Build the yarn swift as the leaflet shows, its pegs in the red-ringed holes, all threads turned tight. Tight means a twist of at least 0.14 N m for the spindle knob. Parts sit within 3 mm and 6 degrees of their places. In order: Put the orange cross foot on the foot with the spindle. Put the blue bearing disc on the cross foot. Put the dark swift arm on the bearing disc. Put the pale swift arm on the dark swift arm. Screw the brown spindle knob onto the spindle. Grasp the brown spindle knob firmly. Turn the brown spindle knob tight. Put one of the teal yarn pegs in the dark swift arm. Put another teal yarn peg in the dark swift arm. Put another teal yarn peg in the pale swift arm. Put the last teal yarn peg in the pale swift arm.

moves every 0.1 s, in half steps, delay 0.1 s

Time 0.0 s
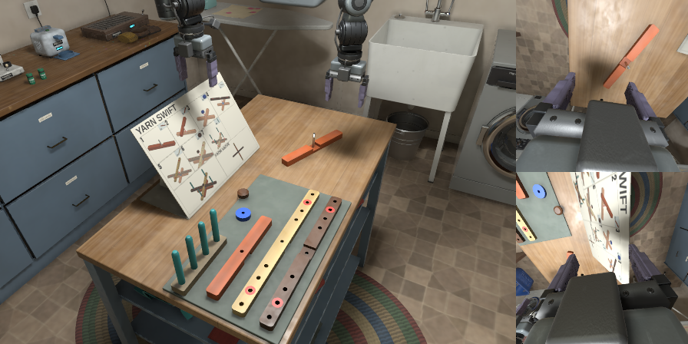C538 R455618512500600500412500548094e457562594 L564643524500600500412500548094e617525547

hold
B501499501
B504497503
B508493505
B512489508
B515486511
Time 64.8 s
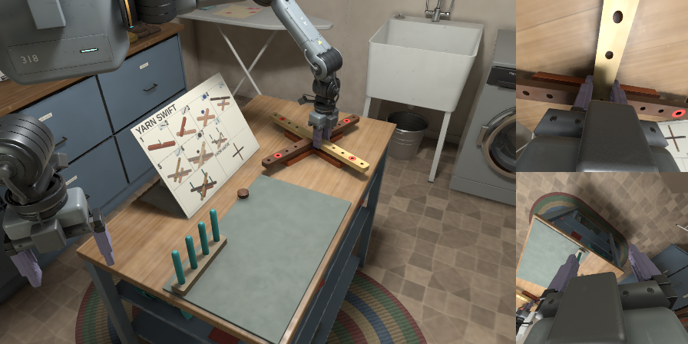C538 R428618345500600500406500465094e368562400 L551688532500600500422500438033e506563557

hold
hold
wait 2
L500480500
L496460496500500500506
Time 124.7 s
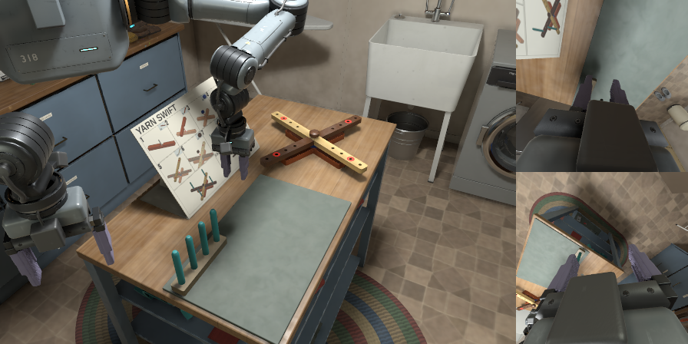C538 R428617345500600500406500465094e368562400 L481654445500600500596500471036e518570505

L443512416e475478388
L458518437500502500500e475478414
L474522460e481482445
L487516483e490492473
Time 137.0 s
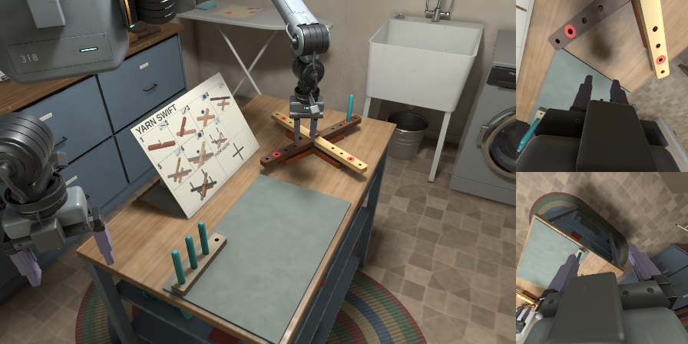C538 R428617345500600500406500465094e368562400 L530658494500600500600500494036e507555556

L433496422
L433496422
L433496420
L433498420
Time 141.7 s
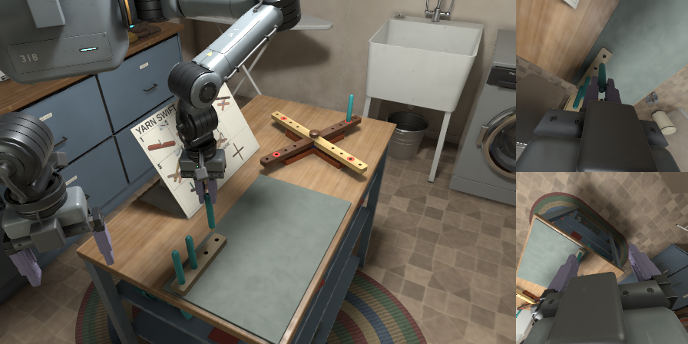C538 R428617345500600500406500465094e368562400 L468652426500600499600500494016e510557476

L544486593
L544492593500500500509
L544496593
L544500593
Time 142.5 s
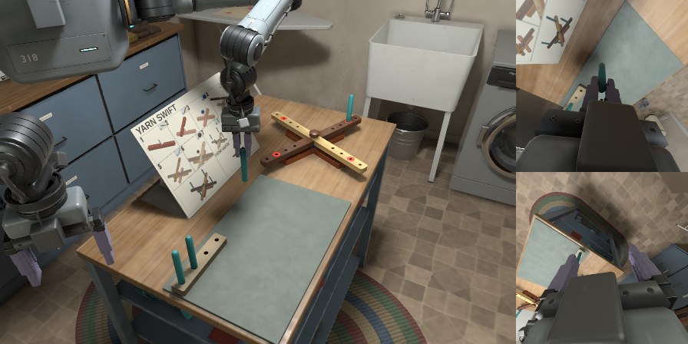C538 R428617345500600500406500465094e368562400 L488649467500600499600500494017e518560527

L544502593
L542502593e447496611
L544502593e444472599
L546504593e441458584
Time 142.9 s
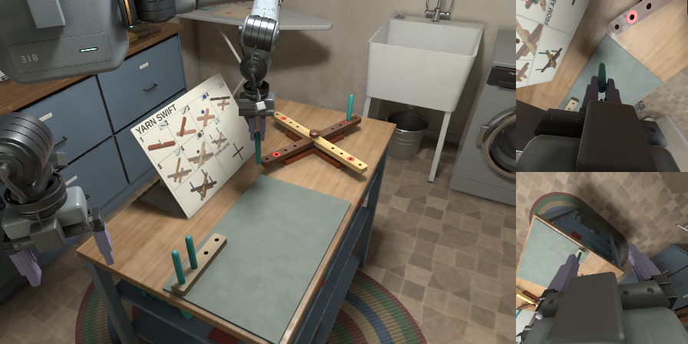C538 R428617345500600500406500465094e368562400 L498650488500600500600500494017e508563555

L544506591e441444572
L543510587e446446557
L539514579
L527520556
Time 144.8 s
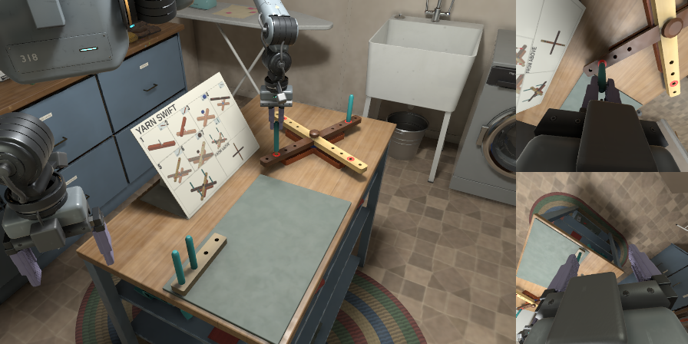C538 R428617345500600500406500465094e368562400 L511658513500600500600500494017e492551574

L500504500
hold
L500502500
hold
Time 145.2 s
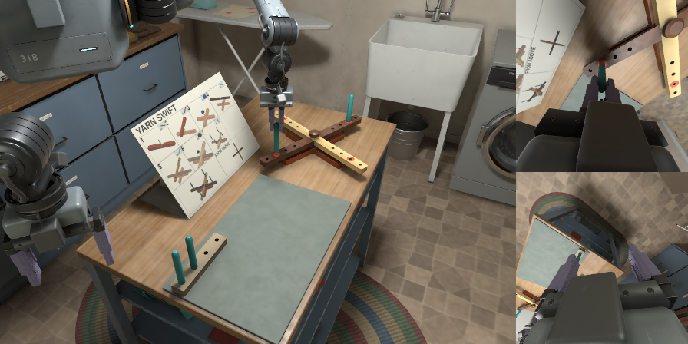C538 R428617345500600500406500465094e368562400 L511659513500600500600500494017e493551573

L500500500
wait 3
L500502500
L500504500
L500506500
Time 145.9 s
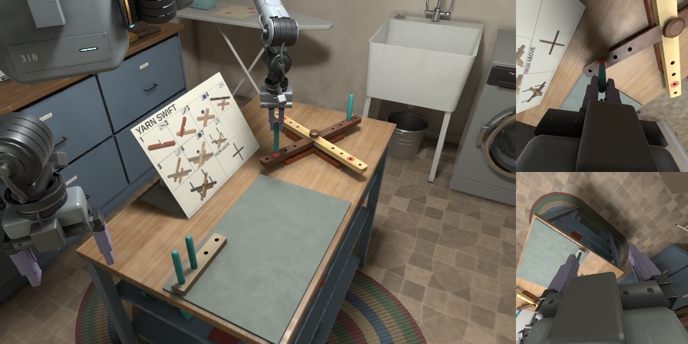C538 R428617345500600500406500465094e368562400 L511659513500600500600500494017e493551573

L500508500
L498510502
L498508502500500500519
L500506502
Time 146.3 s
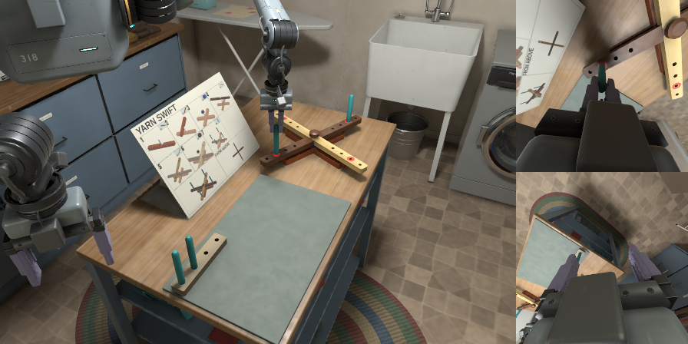C538 R428617345500600500406500465094e368562400 L511661514500600500600500494017e493551573

L500502500
hold
hold
hold
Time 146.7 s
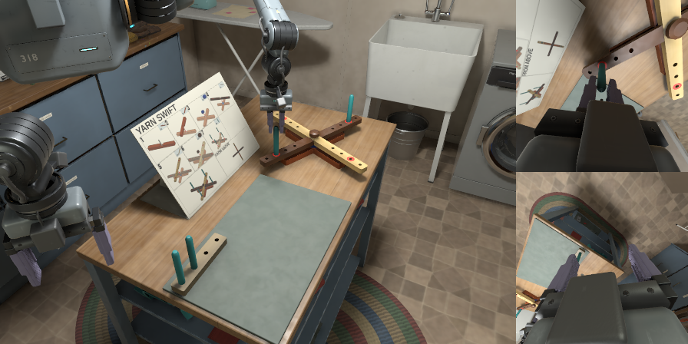C538 R428617345500600500406500465094e368562400 L511661514500600500600500494030e493551573

hold
hold
hold
hold
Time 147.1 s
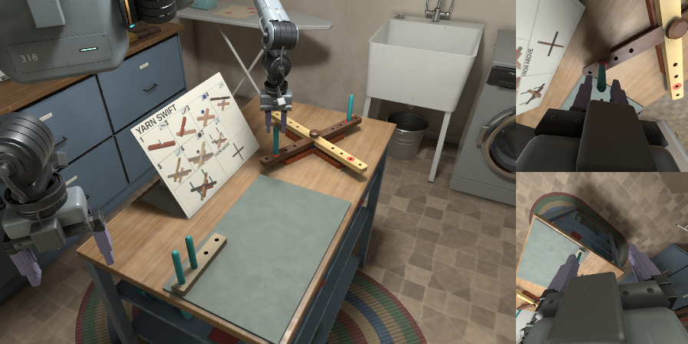C538 R428617345500600500406500465094e368562400 L511661514500600500600500494036e493551573

hold
L499500478
L497500454e530518472
L486498429e543524455
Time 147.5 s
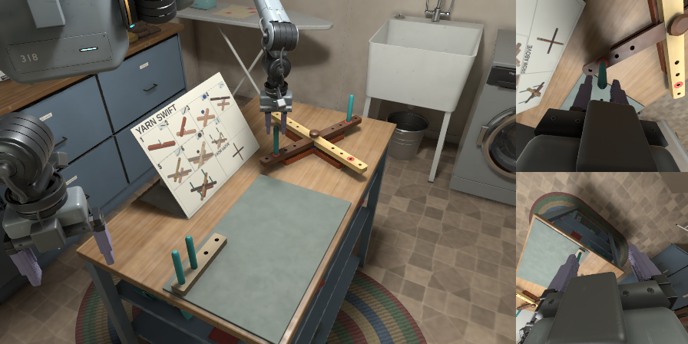C538 R428617345500600500406500465094e368562400 L511661510500600500600500494036e495552572

L473496414e552524439
L464496404e557526425
L458496403e555526417
L452494407
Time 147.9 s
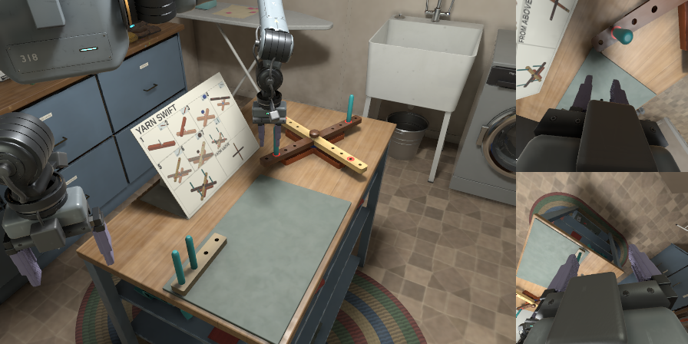C538 R428617345500600500406500465094e368562400 L504661491500600500600500494036e505557559

L452492407
L452494407
L450494405
L448494406
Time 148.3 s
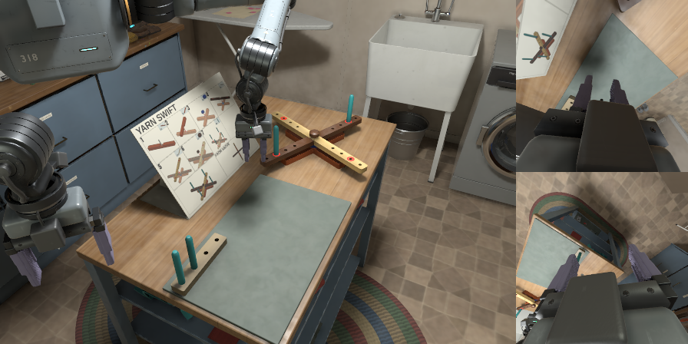C538 R428617345500600500406500465094e368562400 L493659470500600500600500494036e515562537

L450494409
L450494409
L448492406e500500382
L448492406e490484377
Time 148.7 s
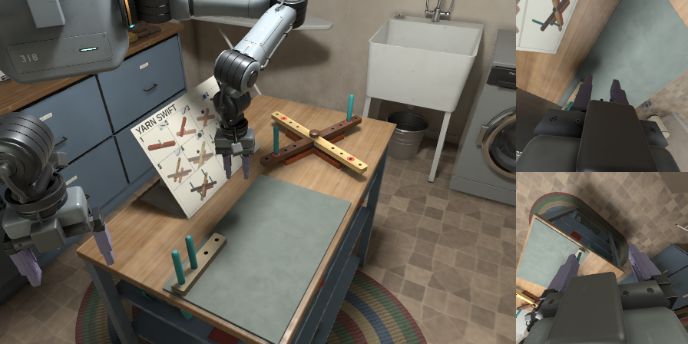C538 R428617345500600500406500465094e368562400 L482658450500600500600500494036e519567512

L450492407e482468379
L450494409e471470384
L452494409e465484396
L448498406e458494401
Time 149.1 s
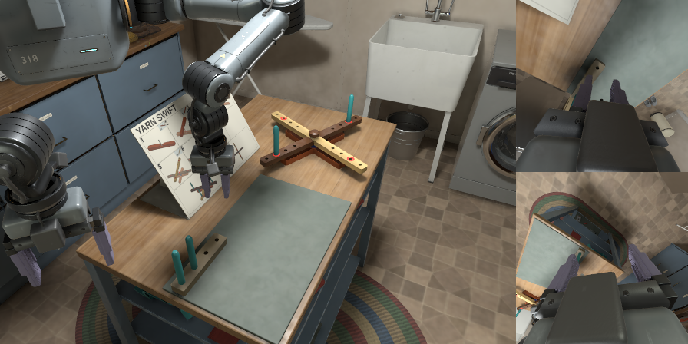C538 R428617345500600500406500465094e368562400 L470656430500600500600500494036e514562485

L448502408e450486403
L451504413e448484410
L459508419
L470516444
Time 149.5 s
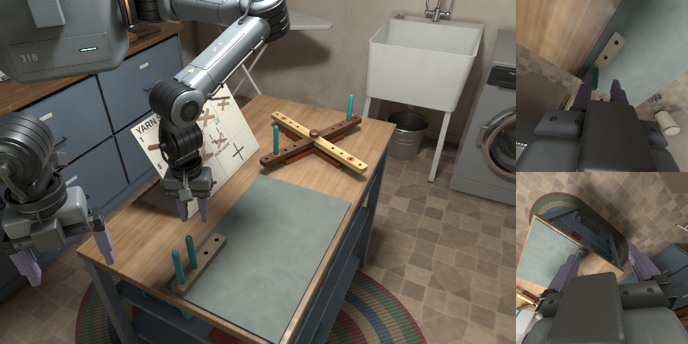C538 R428617345500600500406500465094e368562400 L459657410500600500600500494036e503559464

L482518469
L493512488
L498504496
hold
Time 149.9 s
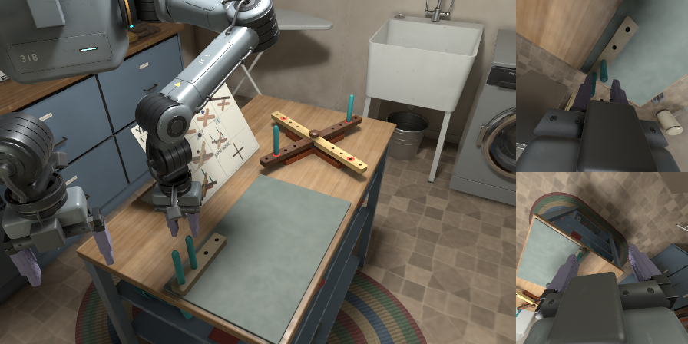C538 R428617345500600500406500465094e368562400 L455660403500600500600500494036e497561456

hold
hold
L504510500
L508520499
L506528500
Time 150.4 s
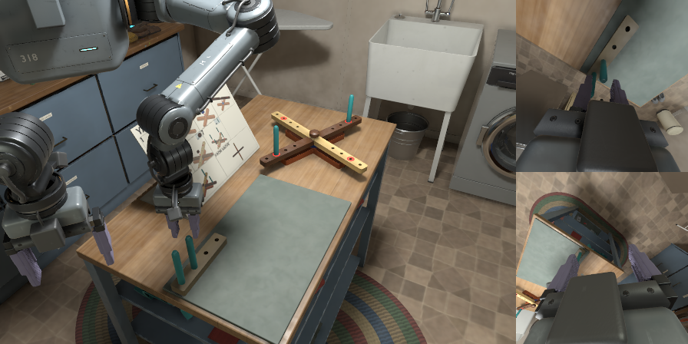C538 R428617345500600500406500465094e368562400 L456661403500600500600500494036e497561456

L502532500
L500528500
L500518500
L502508500
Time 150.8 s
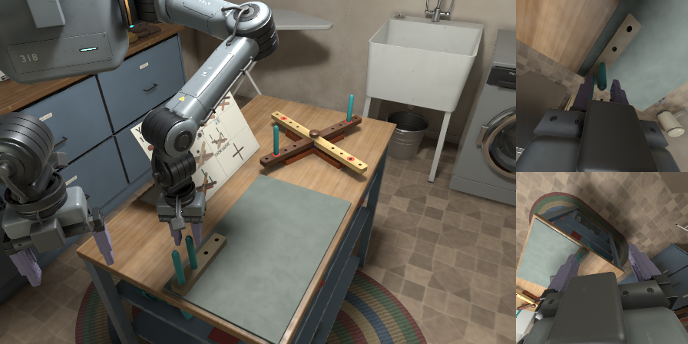C538 R428617345500600500406500465094e368562400 L456667403500600500600500494036e497565455

hold
L500500500
L500500500500500500464
hold
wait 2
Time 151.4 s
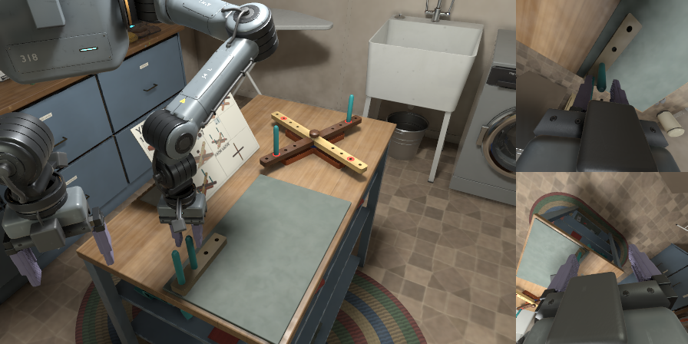C538 R428617345500600500406500465094e368562400 L457668403500600500600500494035e496566455

hold
hold
hold
hold
L500478500500500500509
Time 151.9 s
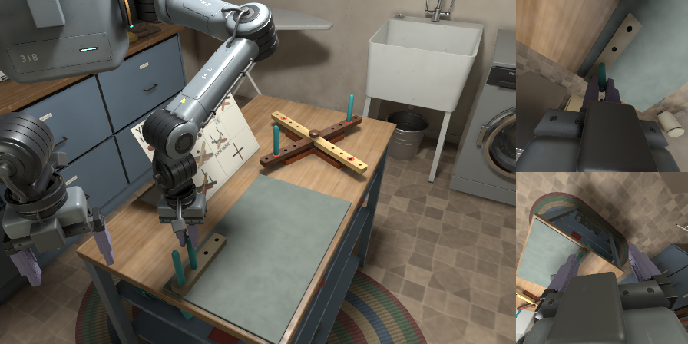C538 R428617345500600500406500465094e368562400 L457668403500600500600500494016e496566455

L502456504
L509438523
L515434547502498500500
L526446570502496500509
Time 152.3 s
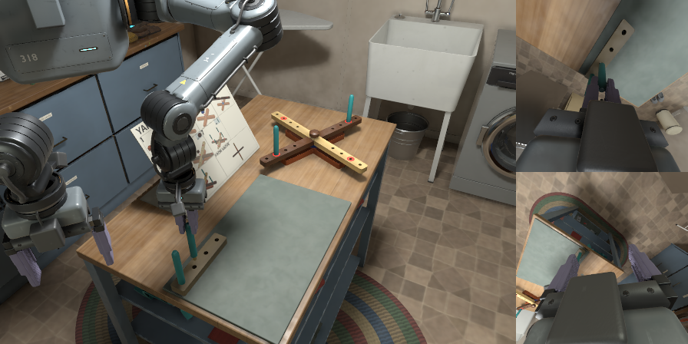C538 R428617345500600500406500465094e368562400 L458657407500600499600500494016e499561458

L533466586500496500509e547472575
L536482596500496500500e545466581
L536492598502496500509e541478585
L534500596502496502500e538496593
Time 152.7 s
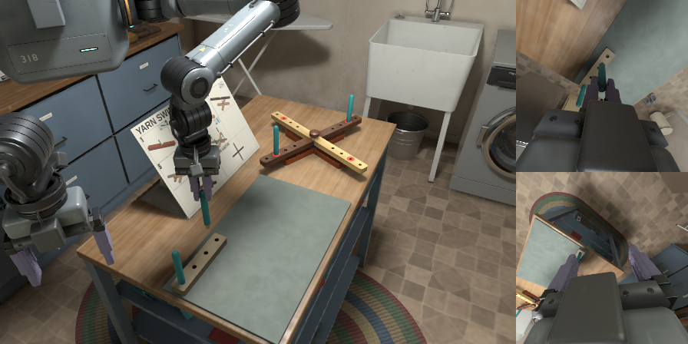C538 R428617345500600500406500465094e368562400 L465651426500600499600500497017e509554474

L534506598500496500500
L536508598500494500500
L536508596502494500500
L536508596502496500500
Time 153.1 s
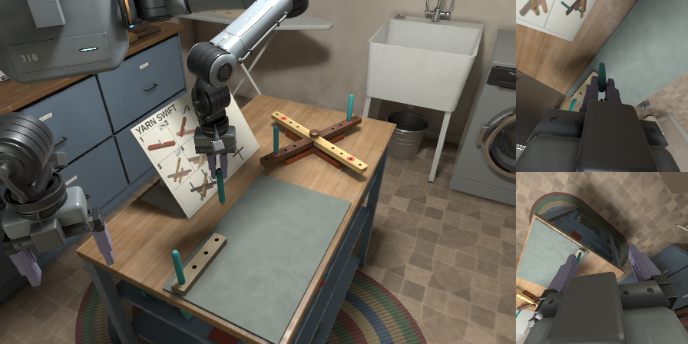C538 R428617345500600500406500465094e368562400 L473652448500600500600500501017e517555496

L536508598500496500500
L536508598500494500500
L536506598
L536506596500496500500
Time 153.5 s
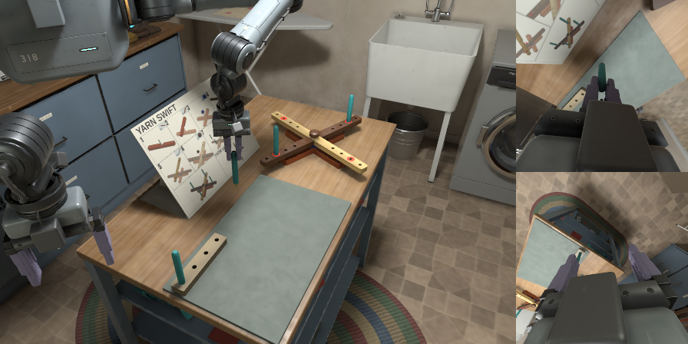C538 R428617345500600500406500465094e368562400 L482653470499600500600501505017e518560525

L536504596500494500500
L534502598500494500500e436500630
L536500598e431470614
L538498599502496498500e428454600
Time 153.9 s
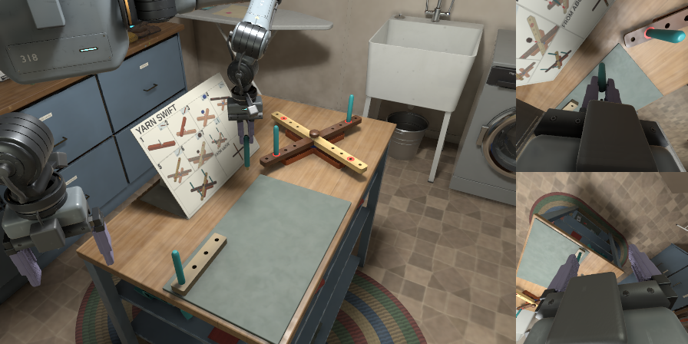C538 R428617345500600500406500465094e368562400 L489654491499600499600501508017e507564556

L538496599502494498500e422450591
L538494597500494500500
L538492597500494500500
L534492598500496500500
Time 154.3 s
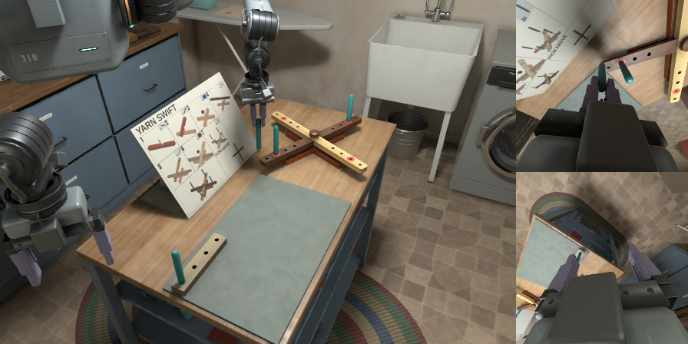C538 R428617345500600500406500465094e368562400 L498653513500600500599500512017e490554576

L536492598500496500500e417478551
L536492596500494500500e425484539
L536492596e436484530
L536492596500496500500e447482521
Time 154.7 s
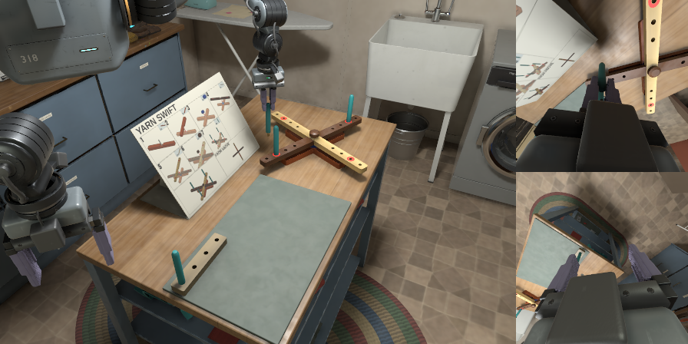C538 R428617345500600500406500465094e368562400 L506651535500600500599500516017e472549588

L536496596500494500500e457480515
L536498596e478458501
L534500596502496498500e499434484
L534506592e518432475
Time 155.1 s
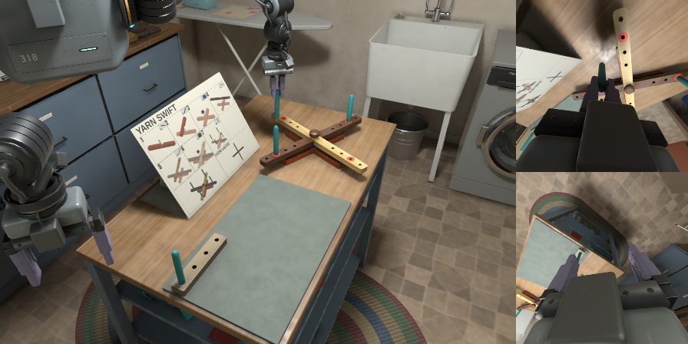C538 R428617345500600500406500465094e368562400 L515650556499600500598501519017e463543591

L531512582e530446470
L522518560e532466474
L512520533e527484482
L505512514e517494489
